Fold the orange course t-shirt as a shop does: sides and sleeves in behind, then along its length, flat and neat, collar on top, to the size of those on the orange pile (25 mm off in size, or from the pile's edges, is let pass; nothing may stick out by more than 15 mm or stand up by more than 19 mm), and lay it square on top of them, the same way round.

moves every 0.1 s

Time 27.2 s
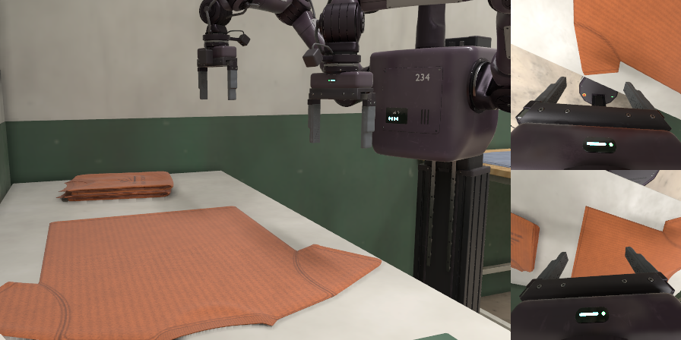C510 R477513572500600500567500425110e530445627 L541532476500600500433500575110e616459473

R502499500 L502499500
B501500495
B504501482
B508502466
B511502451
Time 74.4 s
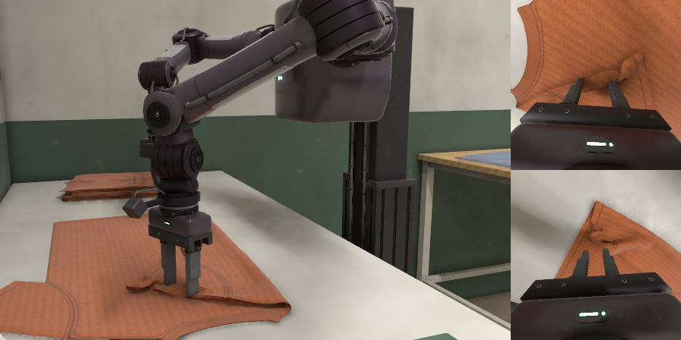C510 R441571564500600500587500450026e453474632 L471588442500600500428500570049e531483417

R500502501500487500500 L496499491
R500501501500487500500 L496499491
R501501501500487500500 L496499491
R501501501500487500500 L495499490
R500502501500487500500e498497495 L495500490
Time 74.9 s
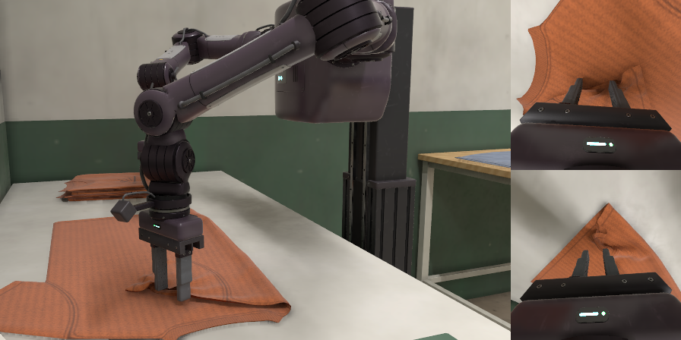C510 R441572565500600500596500473026e453474632 L468588436500600500428500569049e531483417

R500502502500488500500 L496500489
R500501501500488500500 L496499490
R500500501500488500500 L496499491
R500501502500488500500 L496499491
R500501502500488500500 L497499492
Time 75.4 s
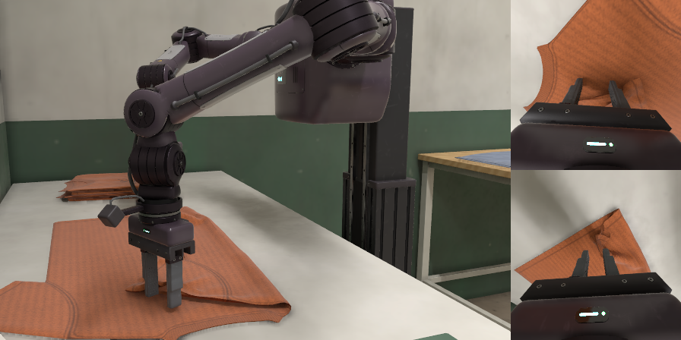C510 R440573565500600500600500496026e453473631 L466588430500600500428500569049e530483418

R500501501500489500500 L497499493
R501501501500490501500 L498499495
R501501501500490501500 L499494496500503500500
R500501501500490500500 L500487498500506500500e499491501
R500501501500491500500 L500481498500509500500
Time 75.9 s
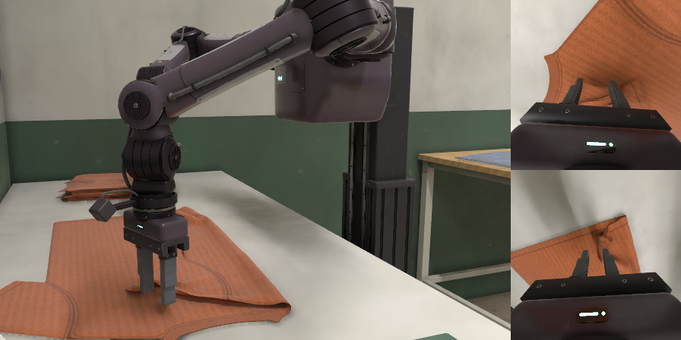C510 R440574565500600500599500516026e453473631 L464584428500600500433500574049e529481418

R501501501500492500500 L499478499500512500500
R501501501500492500500 L497477500500515500500
R500500501500493500500 L495476501500516500500
R500500501500494500500 L493478504500515500500
R500500501499494500500 L491480506500514500500
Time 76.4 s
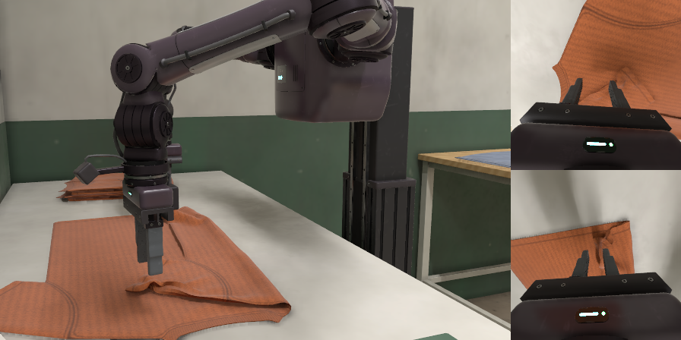C510 R440575566500600500595500530026e452473630 L461572428500600501456500590049e530476418

R501501501499495500500 L492484505499512500500
R501500501500496500500 L494488505499508500500
L497493503500504500500
L500497501
hold
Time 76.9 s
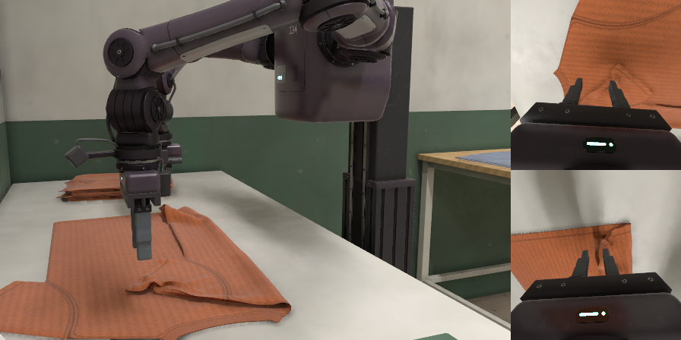C510 R439575566500600500594500534026e453473631 L459568430500600500466500594049e527473419

hold
R502502503500500500504
R502505505
R503508506
R502510506
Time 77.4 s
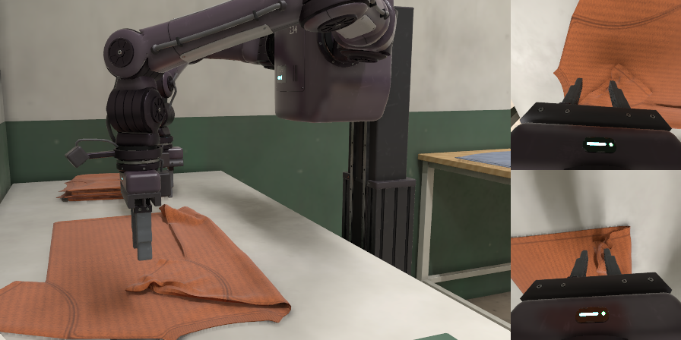C510 R440578568500600500594500534030e453474632 L459568430500600500465500594049e527473419

R502512504
R501513502
R501512501
R501511501e497501495
R501510500 Le496498502
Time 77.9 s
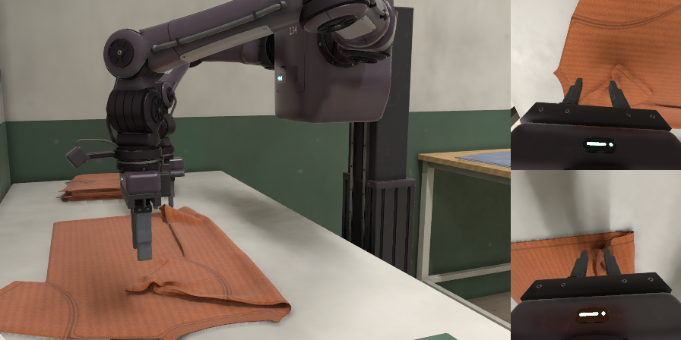C510 R440585568500600500594500534030e452476631 L459568430500600500465500594049e527474419

R501507500
R501504500
hold
hold
R501499501500500500495
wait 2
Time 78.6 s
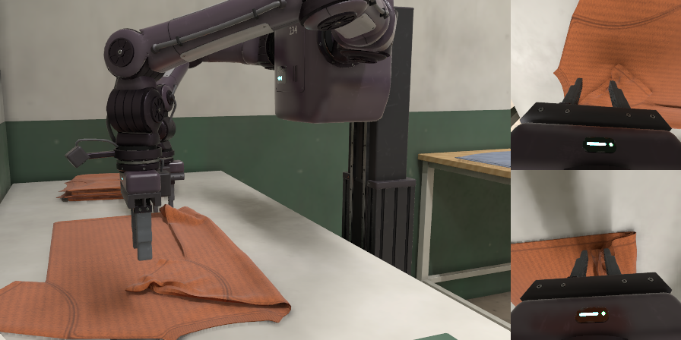C510 R440586568500600500594499534030e452477630 L459568430500600500465500594049e527473419

R501499501500500500505
R501499501500500500494
hold
hold
hold
R501500500500500501495
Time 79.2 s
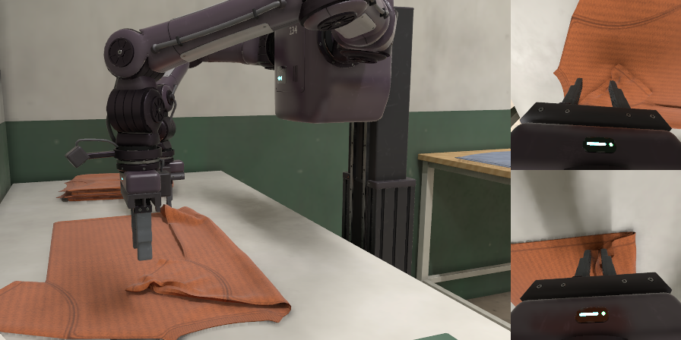C510 R440586568501600500594499534019e452477630 L459568430500600500465500594049e527473419

hold
hold
hold
R500499501500500500496
hold
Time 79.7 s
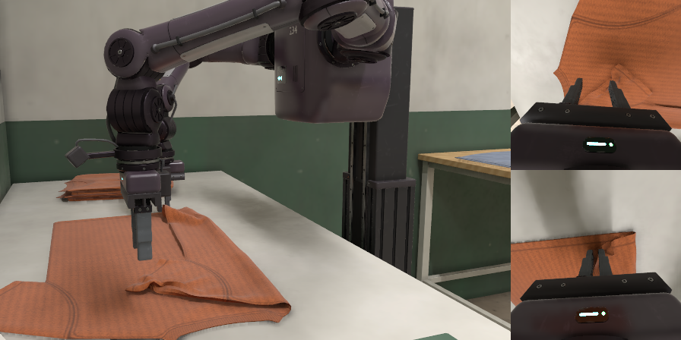C510 R440586568500600500594500534010e452477630 L459568430500600500465500594049e527473419

hold
R501500500500500500497
hold
R501499500500500500504
R501499501500500500497
hold
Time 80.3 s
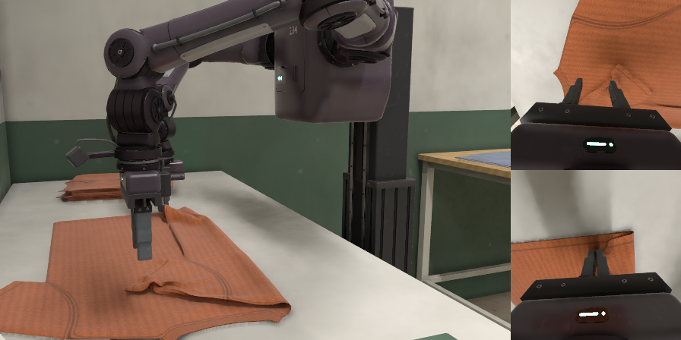C510 R440586568500600500594500534004e452477630 L459568430500600500465500594049e527473419

hold
R501500500500500500508
R501500500500500500515
R501499500500500500504
hold
hold
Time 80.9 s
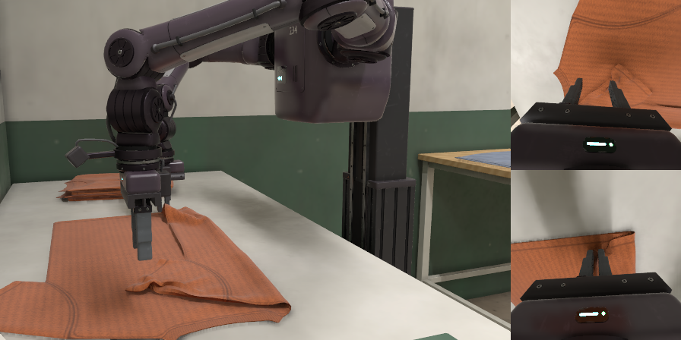C510 R440586568500600500594500534016e452477629 L459568430500600500465500594049e527473419

hold
hold
R500500501499500500497
hold
R501500501500500500503
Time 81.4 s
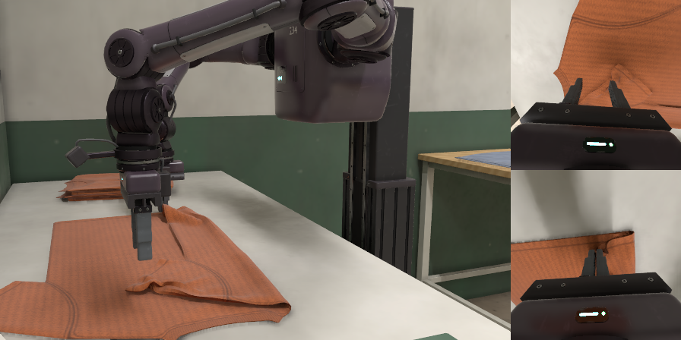C510 R440586568500600500594500534003e452477630 L459568430500600500465500594049e527473419

hold
hold
hold
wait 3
R501498501
R501496501
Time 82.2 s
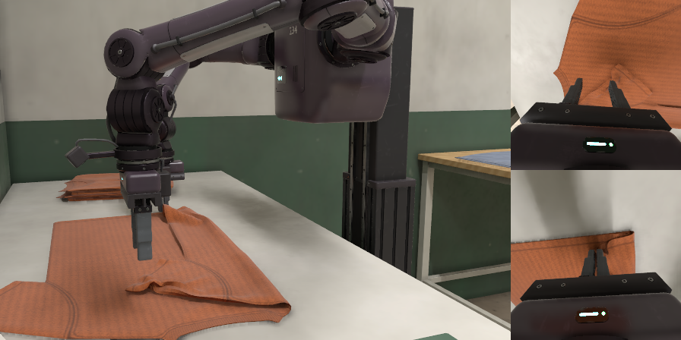C510 R440586568500600500594500534004e452477630 L459568430500600500465500594049e527473419

R501492502
R501489503
R501487503
R502485504
R503484505
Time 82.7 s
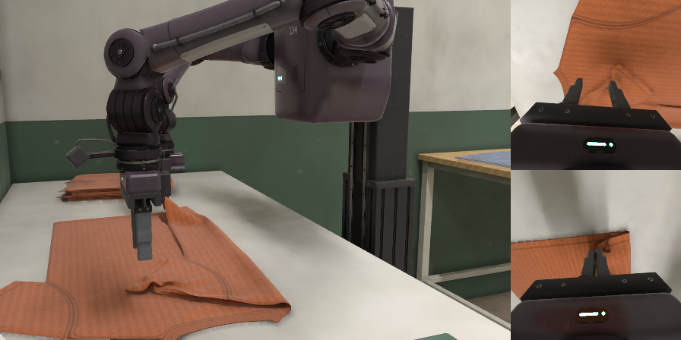C510 R440580570500600500594500534004e454475633 L459568430500600500465500594049e527473419

R504483505
R505484505
R507485506
R509485506
R511486506
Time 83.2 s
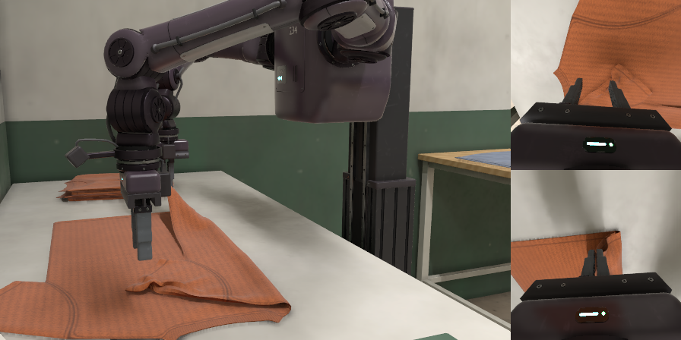C510 R443572572500600500594500534004e458472638 L459568430500600500465500594049e527473419

R512487507
R513489507
R515490507
R514491507
R513493506
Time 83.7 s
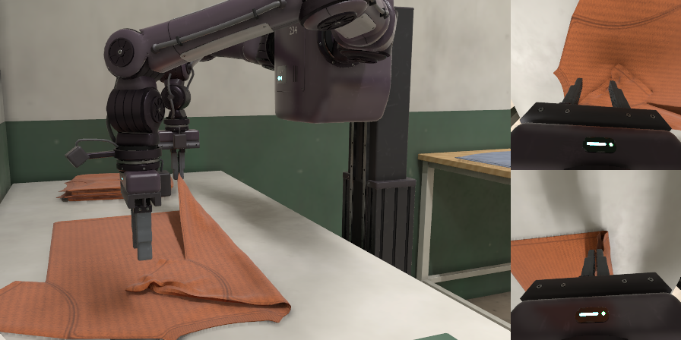C510 R450566576500600500594500534004e462471644 L459568430500600500465500594049e527473419

R511495505
R509496503
hold
R502499501
hold
hold
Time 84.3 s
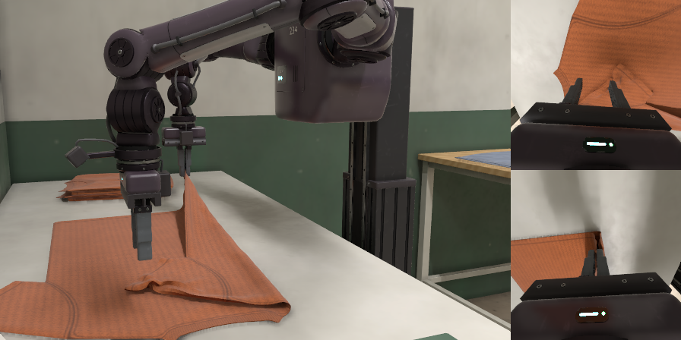C510 R454564577500600500594500534004e464472646 L459568430500600500465500594049e527473419

hold
R504502502
R508505503501500499500
R510508504501500498500
R511509505501500497500e499501500
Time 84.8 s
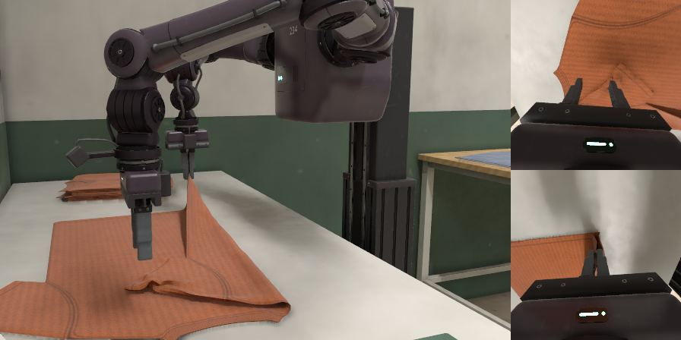C510 R457567579502600501594497534004e464473646 L459568430500600500465500594049e527473419

R512510506501500497500e498500497
R511510504501500497500
R509510503501500497500
R506510503501500496500 L501500500
R502509502502500494500
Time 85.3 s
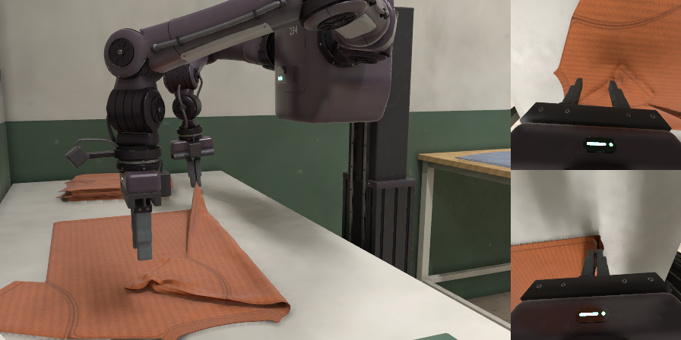C510 R461573581510599503593490534004e463474645 L459568430500600500465500594049e527473419

R498508500503500492500
R493506498503500491500
R490505496503500491500
R489506496503500491500
R488506496503500491500
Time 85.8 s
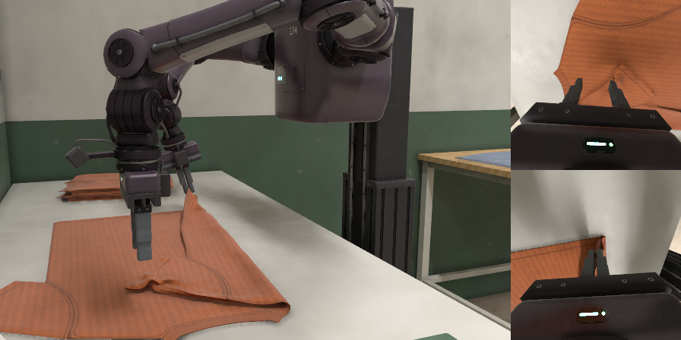C510 R456577579527596509590472533004e456474636 L459568430500600500465500594049e527473419

R489506497503500492500
R491506497503500492500
R492506498503500492500
R492506498503500492500
R493507498503500492500
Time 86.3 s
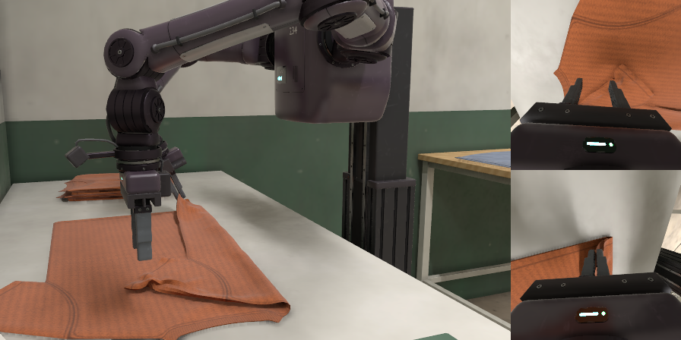C510 R451581577542590515584456531004e449476624 L459568430500600500465500594049e527473419

R493507498503500493500
R494506498503500493500
R494505498502500494500e492504475
R495505499502500495500e492502476
R496504499502500496500e494501477
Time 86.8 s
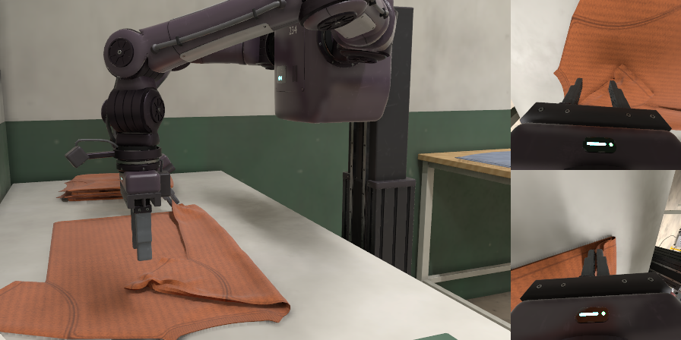C510 R447584576551584519579445529004e445479611 L459568430500600500465500594049e527473419

R497503499501500496500e496502480
R497502499501500497500e496502482
hold
hold
hold
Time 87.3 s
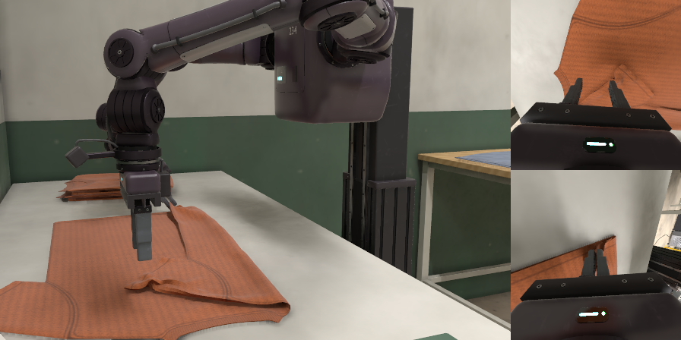C510 R446585575555581520576441528004e443479605 L459568430500600500465500594049e527473419

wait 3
R501500501500500500511
hold
hold
R501499500
hold
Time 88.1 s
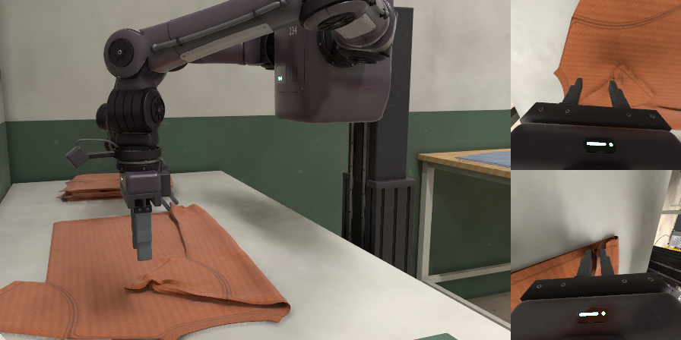C510 R446585575555581520576441528015e443479605 L459568430500600500465500594049e527473419

hold
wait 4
R498499500
R491499498
R485499495
R482499493
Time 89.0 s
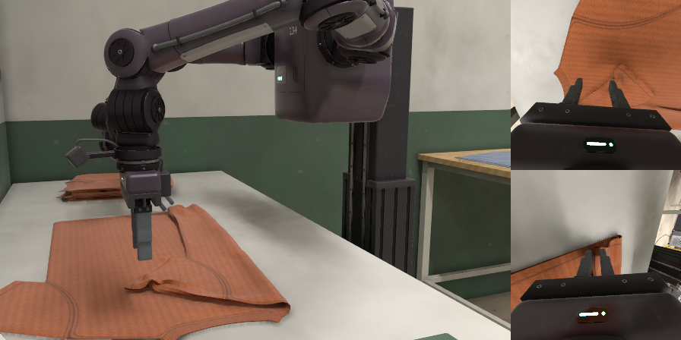C510 R442585574555581520576441528015e443480602 L459568430500600500465500594049e527473419

R482498493499500502500
R484496494498500505500
R485492495497500508500
R486488495496500510500
R488485495496500512515
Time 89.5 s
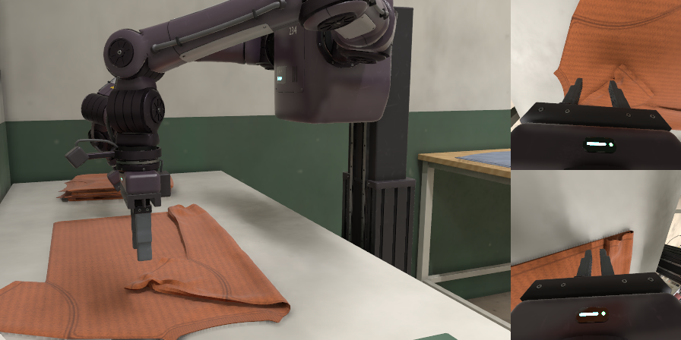C510 R433582570548586517581449530015e443477602 L459568430500600500465500594049e527473419

R489483495496500512500
R490482494495500512500
R491482495495500512500
R492482495496500512500e506486516
R493482496496500512500e507486516
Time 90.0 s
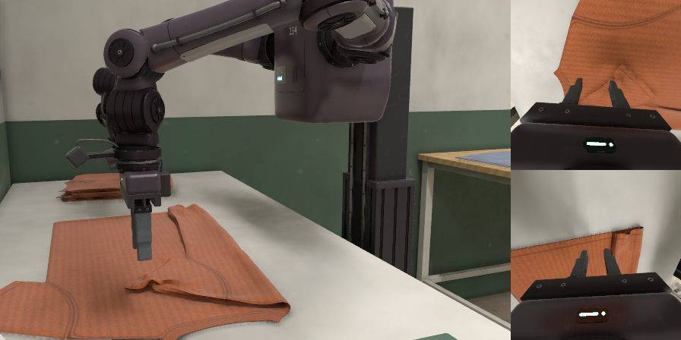C510 R426572567525597509591474533030e446468614 L459568430500600500465500594049e527473419

R494483496496500511500
R496483497496500510500
R496484497496500509500
R497485497497500508500
R499488498498500507500
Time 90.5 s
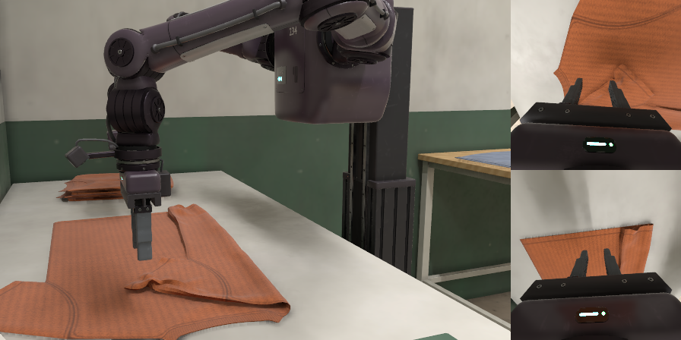C510 R423563565506600502594494534030e451464624 L459568430500600500465500594049e527473419

R499490499498500506500
R500493500
R501497500499500501500
hold
hold
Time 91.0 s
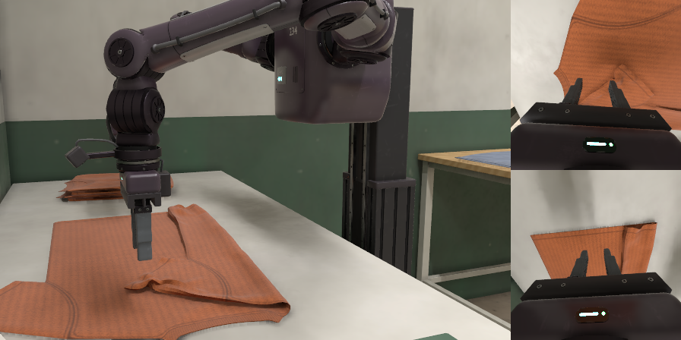C510 R423561564500600500594500534030e452463626 L459568430500600500465500594049e527473419

hold
L500500502500504500486
L498500504500509500500
L497501505500511500500
L497501506500511500500
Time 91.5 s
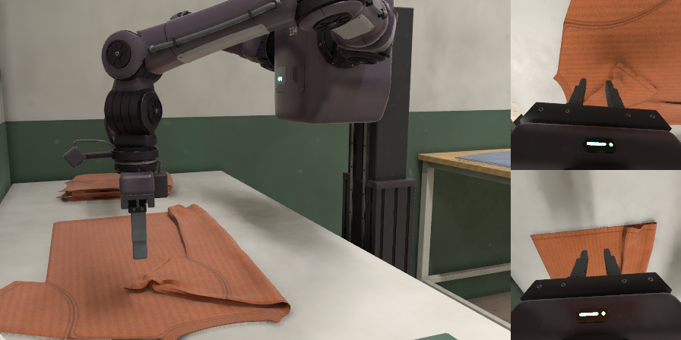C510 R423561564500600500594500534030e452463626 L457569431500600500478500598035e526473419

L498501506500512500500
L498502505500513501500
L497502505500514501500
L497503506500515500500e490497505
L497503506500515500500
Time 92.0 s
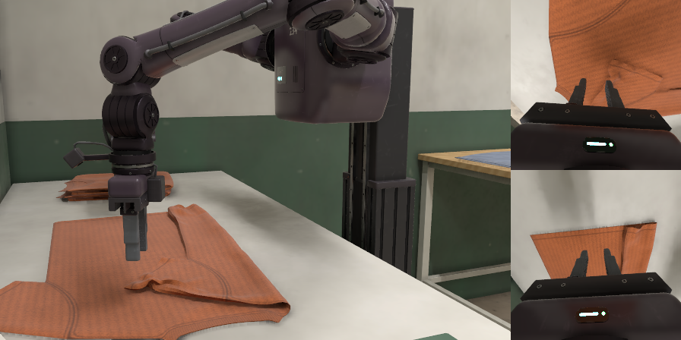C510 R423561564500600500594500534030e452463626 L455570434500600500504500600035e523472421

L497503506500515500500
L497504506500516500500
L497505505500516500500
L497505505500516500500
L497505506500517500500
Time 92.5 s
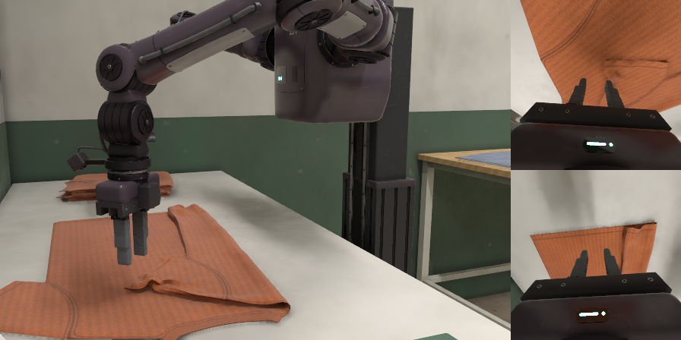C510 R423561564500600500594500534030e452463626 L453573437500600500535500594035e519472423

L498505505500517501500
L498505505500516501500
L498506505500516500500e489498507
L498506505500517500500
L497505504500516500500
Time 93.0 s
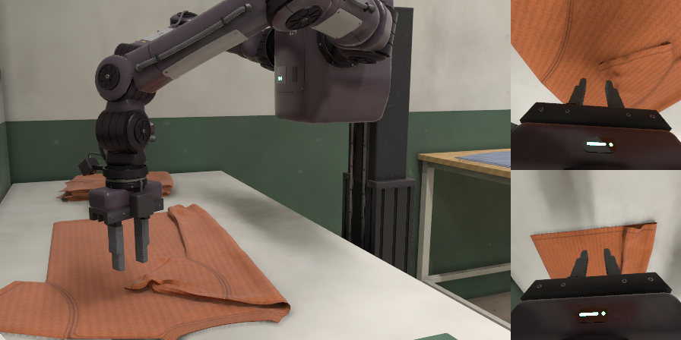C510 R423561564500600500594500534030e452463626 L451577439500600500563499578035e516472425

L498506504500515500500
L499506504500514501500
R501499500 L499506504500514501500
L499506503499513500500
L499507503499512500500
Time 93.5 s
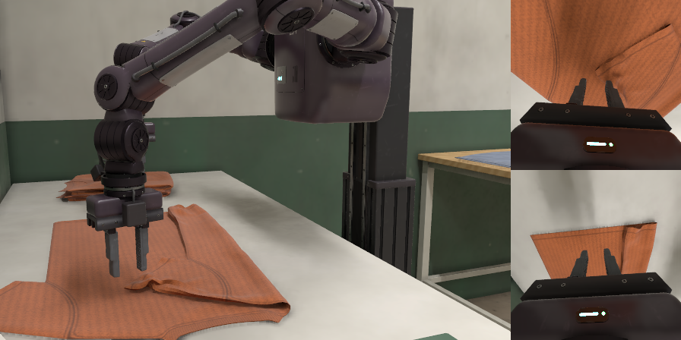C510 R423561564500600500594500534030e452463626 L450581441500600500581500559035e513473427

L499507503500511500500
L500506502500511500500
L500506502500510500500e496507502
L500505502500508500500e497508501
L500505501500505500500
